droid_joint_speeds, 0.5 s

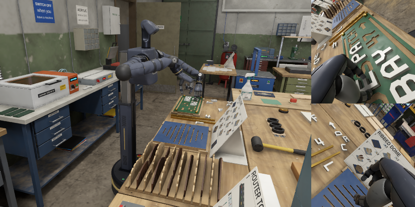R joints 82 86 -71 134 77 -67 34, 426 -290 272, 0 0 -100, 96 29 0, 19, tips 15 23 125, 15 71 125, 6 44 74, -10 40 66, -21 39 59. L joints 53 73 -77 91 121 -61 -88, 426 344 42, -1 -4 -100, -2 100 -4, 15, tips 15 -25 125, 15 -65 126, 7 -45 63, -10 -42 56, -22 -42 51. Torso joints 780. Base. Camera 620 -1650 653, -27 91 -32, 96 29 2

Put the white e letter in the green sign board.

[0.00, 0.00, 0.00, 0.00, 0.00, 0.00, 0.00, 0.80, 0.000, 0.000, 0.000, 0.000, 0.000, 0.000, 0.000, 0.000, 0.000, 0.000, 0.000, 0.000, 0.000, 0.000, 0.000, -0.01, -0.01, 0.00, -0.02, 0.00, 0.01, -0.01, 0.87, 0.002, 0.021, 0.004, -0.003, -0.018, 0.005, 0.000, 0.000, 0.000, 0.000, 0.000, 0.000, 0.000, 0.000, 0.000, 0.000, 0.000, 0.000, 0.000]
